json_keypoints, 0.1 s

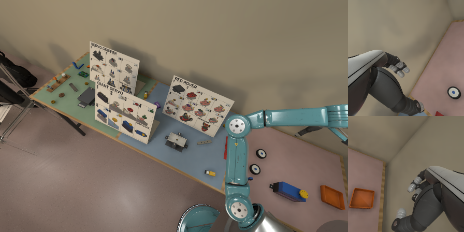R 578 -284 371, 0 -1 -100, 99 -15 0, 26, tips 16 19 106, 16 76 107, 6 44 74. L 521 249 423, 0 0 -100, -100 0 0, 69, tips 15 -5 124, 24 -88 126, 7 -88 125. Base. Camera -123 452 949, 40 33 -86, 74 -67 9
{"right": {"points": [577.9, -283.3, 490.8, 555.3, -280.7, 370.8, 600.7, -287.3, 370.9], "thumb": [15.8, 18.7, 106.2], "index": [16.3, 75.6, 107.1], "middle": [6.1, 43.6, 74.3]}, "left": {"points": [520.5, 248.6, 542.9, 476.3, 248.8, 422.9, 564.9, 248.7, 423.0], "thumb": [15.3, -4.8, 124.4], "index": [24.2, -88.4, 125.5], "middle": [6.5, -88.4, 125.4]}, "base": [0.0, 0.0, 0.000]}

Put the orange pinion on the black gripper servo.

{"right": {"points": [577.8, -283.0, 491.1, 555.0, -280.4, 371.0, 600.6, -287.1, 371.1], "thumb": [15.7, 18.6, 106.1], "index": [16.2, 75.8, 107.1], "middle": [6.2, 43.5, 74.6]}, "left": {"points": [520.1, 249.1, 542.9, 475.9, 249.3, 422.8, 564.7, 249.2, 423.0], "thumb": [15.3, -4.4, 124.3], "index": [24.1, -88.7, 125.3], "middle": [6.5, -88.6, 125.4]}, "base": [-2.4, 6.9, 0.008]}
